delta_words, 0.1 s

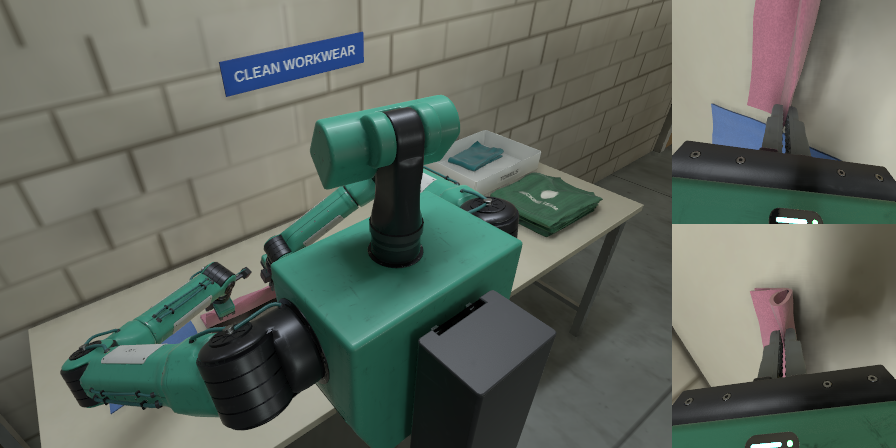R -248 945 1009, -25 91 32, 51 40 -76, 4. L -397 948 907, -24 92 32, 52 40 -76, 5. Base. Camera 1025, -3 58 81, 100 5 0

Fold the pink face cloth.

R right 12 down 17 near 16 tipaway 4 tipleft 2 open 1 L right 12 down 17 near 16 tipaway 4 tipleft 2 open 1 B500500500
